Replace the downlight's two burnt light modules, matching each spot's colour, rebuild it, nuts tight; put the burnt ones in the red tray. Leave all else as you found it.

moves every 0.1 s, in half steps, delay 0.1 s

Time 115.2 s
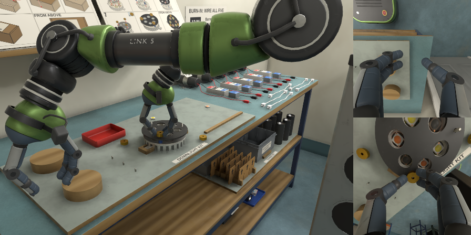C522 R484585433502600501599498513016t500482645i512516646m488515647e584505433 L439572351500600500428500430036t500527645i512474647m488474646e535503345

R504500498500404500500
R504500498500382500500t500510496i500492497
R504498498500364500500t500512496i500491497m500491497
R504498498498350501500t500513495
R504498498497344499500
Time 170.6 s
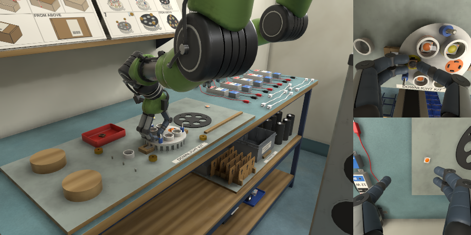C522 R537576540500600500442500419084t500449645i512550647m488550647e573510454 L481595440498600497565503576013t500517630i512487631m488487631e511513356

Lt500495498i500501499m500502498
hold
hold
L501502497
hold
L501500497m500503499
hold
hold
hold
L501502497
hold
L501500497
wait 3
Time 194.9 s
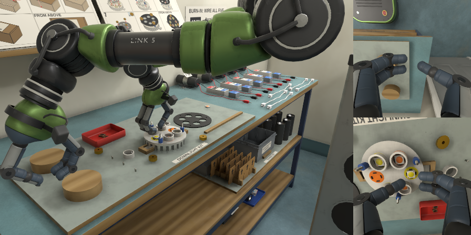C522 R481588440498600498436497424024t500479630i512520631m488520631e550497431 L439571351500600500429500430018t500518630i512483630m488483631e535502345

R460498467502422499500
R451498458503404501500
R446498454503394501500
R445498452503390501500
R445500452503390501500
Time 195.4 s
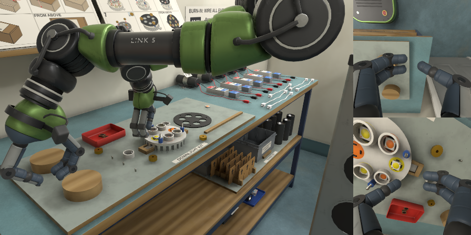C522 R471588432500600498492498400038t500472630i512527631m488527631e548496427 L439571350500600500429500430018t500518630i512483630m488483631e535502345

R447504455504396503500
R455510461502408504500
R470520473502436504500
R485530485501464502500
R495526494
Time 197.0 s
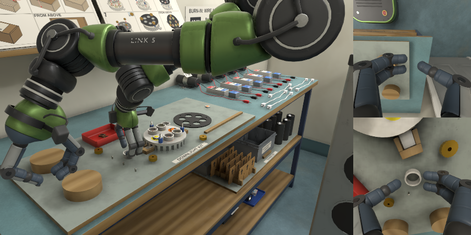C522 R462599424500600500555500417038t500472630i512527631m488527631e540492423 L439571351500600500429500430018t500518630i512483630m488483631e535502345

R504514500
hold
hold
Rt500504500i500495500m500495500
Rt500505500
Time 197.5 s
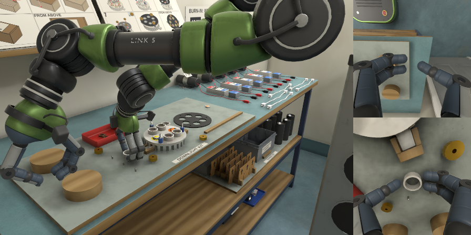C522 R462601424500600500555500417038t500472630i512527631m488527631e536489422 L439571351500600500429500430018t500518630i512483630m488483631e535502344

Rt500505500i500494500m500494500
Rt500505500i500494500m500494500
Rt500501499i500499499m500499499
Rt500503499i500498499m500498499
Rt500505497i500497498m500497498
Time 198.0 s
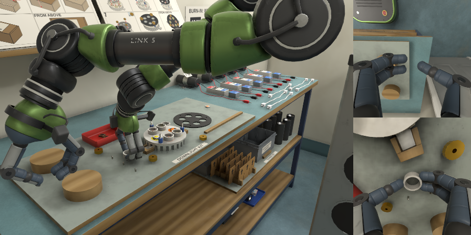C522 R462601424500600500555500417027t500477630i512521631m488521631e536489422 L439571351500600500429500430018t500518630i512483630m488483631e535502345

Rt500506497m500496498
hold
Ri500496498m500495498
Rt500504499
hold
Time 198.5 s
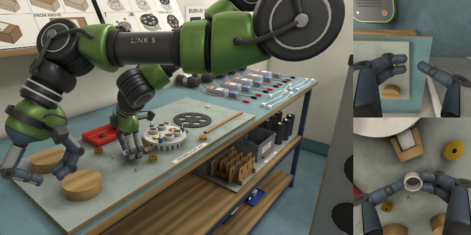C522 R462601424500600500555500417024t500479628i512520630m488520630e536489422 L439571351500600500429500430018t500518630i512483630m488483631e535502345

hold
R503492501
R503482501
R503466501
R505452502500504500500
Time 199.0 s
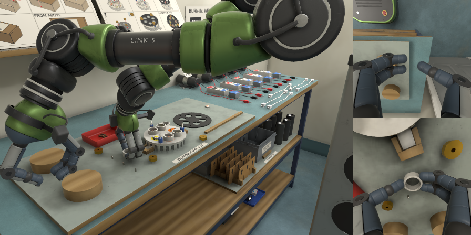C522 R462600424500600500555500416025t500479629i512520630m488520630e538490423 L439571350500600500429500430018t500518630i512483630m488483631e535502345

R515442510500524500500
R530444523500550500500
R546460537498578501500
R557478545498600501500
R563492551499612498500
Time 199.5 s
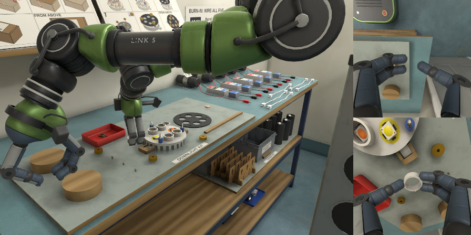C522 R466590428499600500529500404025t500479629i512520630m488520630e548496425 L439571350500600500429500430018t500518630i512483630m488483631e535502345

R564498553499616498500
R561500552501612497500
R557500549501604497500
R548498540501586497500
R536498531499564498500
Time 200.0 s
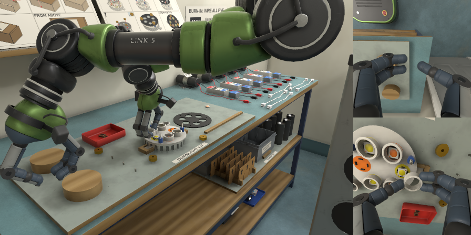C522 R478590438499600500454499411025t500479629i512520630m488520630e548496429 L439571351500600500429500430018t500518630i512483630m488483631e535502345

R523498517500538500500
hold
hold
R503500501499502498500
hold
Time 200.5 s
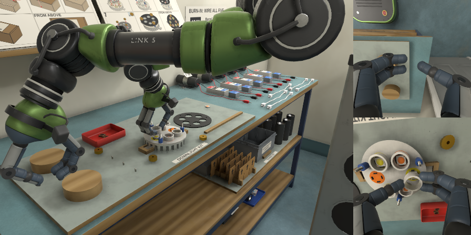C522 R481590441499600500435499424024t500479629i512520630m488520630e549497431 L439571351500600500429500430018t500518630i512483630m488483631e535502345

hold
hold
R504500498
R504504498
R503510496
R501512497
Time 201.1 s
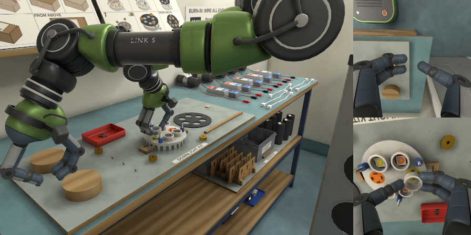C522 R482590441500600499435499424024t500479629i512520630m488520630e548496431 L439571351500600500429500430018t500518630i512483630m488483631e535502345

R500512500
R502512499
R503510501
R503510501
R503510501
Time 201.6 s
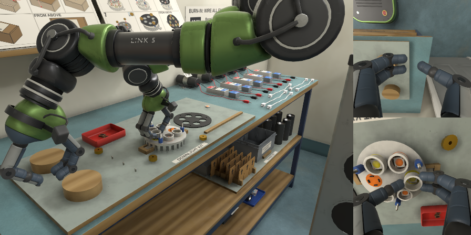C522 R481593441500600499435500424024t500479629i512520630m488520630e546495431 L439571351500600500429500430018t500518630i512483630m488483631e535502345

R502510499
R502510499
R502510499
R503508501
R503498501
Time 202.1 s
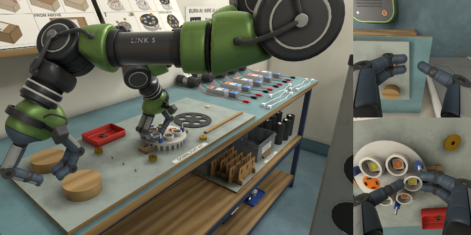C522 R481595440500600499435499424024t500479629i512520630m488520630e544494431 L439571351500600500429500430018t500518630i512483630m488483631e535502345

hold
R503498501
hold
hold
hold
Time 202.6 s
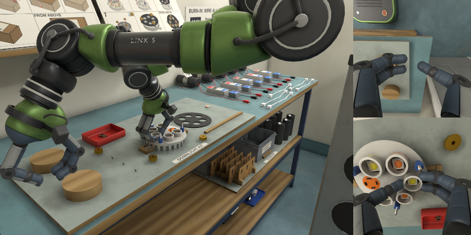C522 R481595441500600499435499424025t500479629i512520630m488520630e544494431 L439571351500600500429500430018t500518630i512483630m488483631e535502345

Ri500496499
Rt500502499i500498499m500498499
Rt500499500i500501500m500501500
Rt500498500i500502500m500502500
Rt500497500i500503500m500503500
Rt500496500i500504500m500504500
Rt500495500i500505500m500505500
hold
Ri500503500m500503500
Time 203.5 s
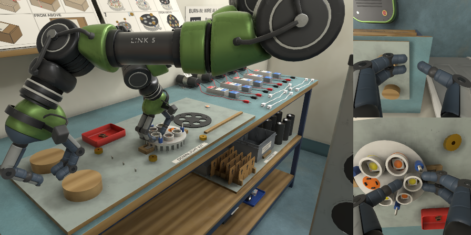C522 R481595441500600499435499424035t500473629i512525630m488525630e544494431 L439571351500600500429500430018t500518630i512483630m488483631e535502345

hold
hold
R503488501
R503474501
R504462500
R504456500
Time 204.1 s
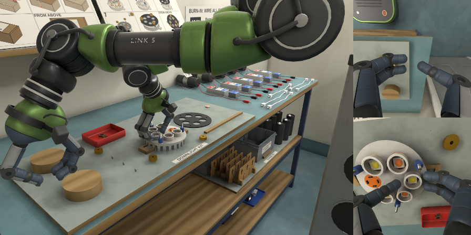C522 R481593441500600499435499424039t500472629i512527630m488527630e545495431 L439571351500600500429500430018t500518630i512483630m488483631e535502345

R504464500
hold
R502490499
hold
hold
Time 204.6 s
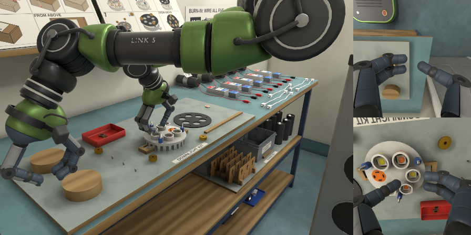C522 R481588441500600499435499424039t500472629i512527630m488527630e549497431 L439571351500600500429500430018t500518630i512483630m488483631e535502345

hold
R507490510501514502500t500504500i500495500m500495500
R513484520501532502500
R527486542501564502500t500504500
R536492560500592500500t500500501i500500501m500500501
R543496574498614501500t500502500i500499500m500498500
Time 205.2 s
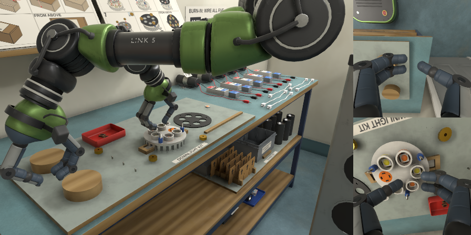C522 R483586444499600500421499439030t500475629i512523630m488523630e550497432 L439571350500600500429500430018t500518630i512483630m488483631e535502345

R547498581498626501500t500502500i500498500
R549498585499630507500t500502499i500498499
R551498584499632512500t500502500i500498500
R553498583499632512500t500502500i500499500m500498500
R553498583497632508500t500499500i500500501m500500501
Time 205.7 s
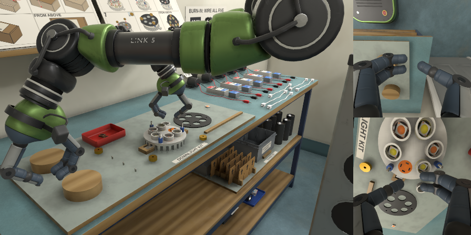C522 R492586461495600501403495523027t500477629i512521630m488521630e555499441 L439571351500600500429500430018t500518630i512483630m488483631e535502345

R551498584495632498500t500500501m500500501
R549500585494634492500m500501500
R546498584494634492500
R546500584495634496500
R550498582499632498500
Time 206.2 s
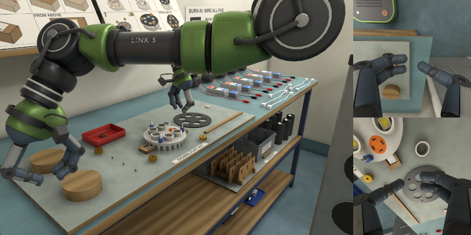C522 R502585478498600502461497592027t500478630i512521631m488521631e563500447 L439571351500600500429500430018t500518630i512483630m488483631e535502345

R552498581500632500500
R552498581500632500500m500499500
R550498582501632502500
R548500583503632501500
R548500583502632499500
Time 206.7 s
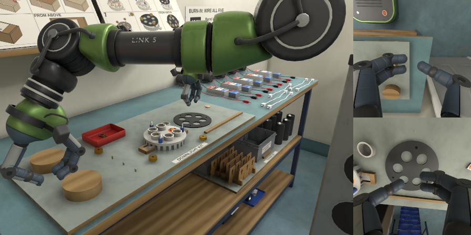C522 R512585495501600502551498586026t500478630i512521631m488521631e573503448 L440571351500600500429500430018t500518630i512483630m488483631e535502345

R546498584502632499500
R547498581502634499500
R547498581503634501500
R548498583503632501500
R548498583502632499500
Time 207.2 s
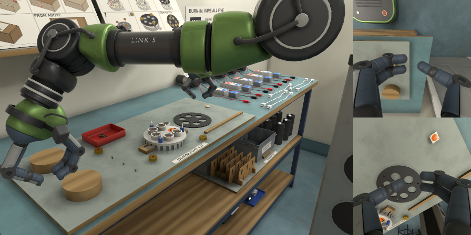C522 R521585512503600499600497509026t500478630i512521631m488521631e580504444 L439571351500600500429500430018t500518630i512483630m488483631e535502345

R548502583502630499500
R542516575502620499500
R534530566504602500500
R523546544504568498500
R512550523504536498500
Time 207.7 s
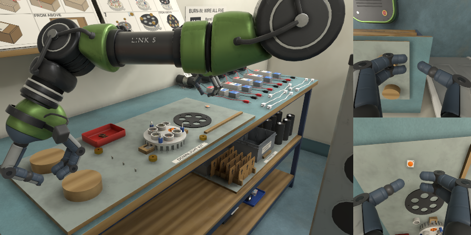C522 R530588528501600497573497432026t500478630i512521631m488521631e580504445 L439571351500600500429500430018t500518630i512483630m488483631e535502345

R505540506
hold
R502506499
hold
hold
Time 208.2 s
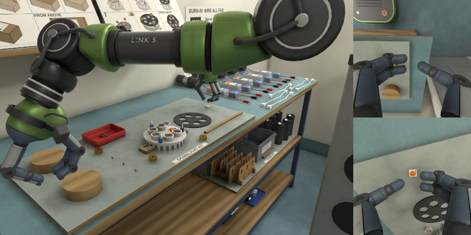C522 R531595530502600497566497425026t500478630i512521631m488521631e579503448 L440571351500600500429500430018t500518630i512483630m488483631e535502345

hold
R502504499
R503508496
R504510495
R504512495500502500500
R504512495
R505512497
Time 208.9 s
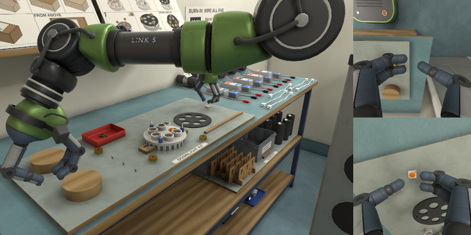C522 R531596529502600497566497425026t500478630i512521631m488521631e579503449 L439571351500600500429500430018t500518630i512483630m488483631e535502345

R504512498
R504512498
R501512497
R501510497
R500510500
